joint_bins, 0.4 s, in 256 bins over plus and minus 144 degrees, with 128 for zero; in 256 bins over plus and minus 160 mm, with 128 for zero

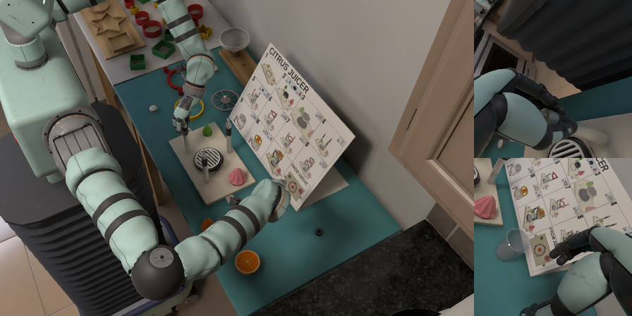R joints 4 92 -18 110 117 -46 -18, 392 -398 993, 0 1 -100, 76 65 0, 65, tips 12 0 104, 17 78 106, 4 78 105. L joints 105 22 -123 92 -29 49 54, 320 -14 933, 0 -1 -100, 85 53 0, 8, tips 14 -29 104, 18 -49 104, 4 -50 105. Torso joints 331. Base. Camera 33 -878 1999, 28 52 -81, 88 -48 -1

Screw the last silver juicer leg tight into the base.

128 128 128 128 128 128 128 206 128 128 128 128 128 128 128 128 128 129 116 129 117 107 156 95 1 128 126 127 128 129 128 128 129 128 130 128 128 128
